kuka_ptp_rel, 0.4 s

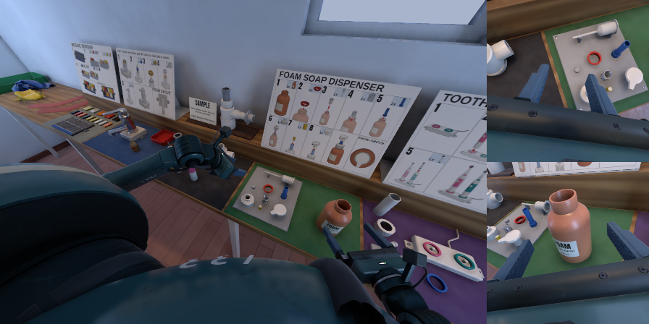R joints -22 27 -13 129 -151 26 -11, 407 -137 97, 82 49 -29, 52 -86 2, 110. L joints 10 56 -19 133 -139 68 17, 444 231 149, 64 -25 -72, -47 -88 -11, 56. Torso joints 439. Base. Camera 103 37 548, 64 32 -69, 45 -89 0

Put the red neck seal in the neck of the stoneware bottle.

R: PTP_REL {A1 -1.47, A2 -4.16, A3 0.93, A4 -2.43, A5 1.88, A6 -2.06, A7 -5.69}
L: PTP_REL {A1 5.57, A2 -12.80, A3 -10.58, A4 -12.01, A5 -5.15, A6 -3.28, A7 -4.46}
